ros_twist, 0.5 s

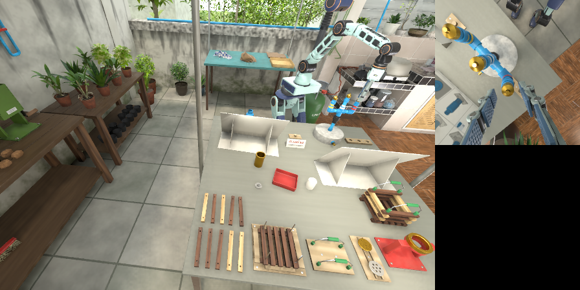R 571 0 345, 0 1 -100, -62 78 0, 48. Base. Camera 1313 -1240 864, -70 25 -67, 31 95 4

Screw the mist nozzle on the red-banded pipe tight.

twist: {linear: {x: -0.056, y: 0.000, z: 0.135}, angular: {x: -0.01, y: -0.41, z: 0.00}}
gripper: {position: 0.048}
cmd_vel: {linear: {x: 0.000, y: 0.000}, angular: {z: 0.000}}
